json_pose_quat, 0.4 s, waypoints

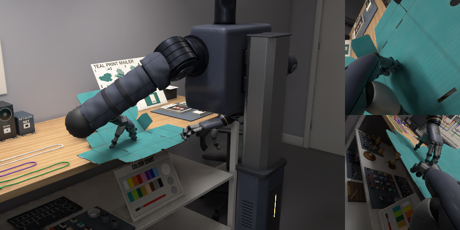R 247 -158 843, 21 32 -93, 51 77 38, 96, tips 15 -36 106, 21 130 107, 4 130 108, -13 131 104, -31 125 83. L 475 73 873, 26 -4 -97, 6 100 -2, 96, tips 14 12 123, 21 -107 124, 4 -106 125, -13 -107 122, -28 -103 103. Base. Camera -639 1066 1418, 62 -73 -28, -76 -65 -1
{"right": {"position": [0.247, -0.158, 0.843], "rotation": [0.055, 0.284, 0.939, 0.185], "gripper": 0.096, "thumb": [0.015, -0.036, 0.106], "index": [0.021, 0.130, 0.107], "middle": [0.004, 0.130, 0.108], "ring": [-0.013, 0.131, 0.104], "little": [-0.031, 0.125, 0.083]}, "left": {"position": [0.475, 0.073, 0.873], "rotation": [0.130, 0.031, 0.991, -0.014], "gripper": 0.096, "thumb": [0.014, 0.012, 0.123], "index": [0.021, -0.107, 0.124], "middle": [0.004, -0.106, 0.125], "ring": [-0.013, -0.107, 0.122], "little": [-0.028, -0.103, 0.103]}, "base": [0.000, 0.000, 0.000]}

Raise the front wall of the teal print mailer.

{"right": {"position": [0.227, -0.113, 0.786], "rotation": [0.065, 0.301, 0.929, 0.206], "ring": [-0.013, 0.131, 0.105]}, "left": {"position": [0.475, 0.076, 0.857], "rotation": [0.122, 0.028, 0.992, -0.012], "gripper": 0.088, "thumb": [0.023, -0.002, 0.127], "index": [0.021, -0.101, 0.126], "middle": [0.005, -0.101, 0.126], "ring": [-0.013, -0.108, 0.122], "little": [-0.028, -0.104, 0.102]}}
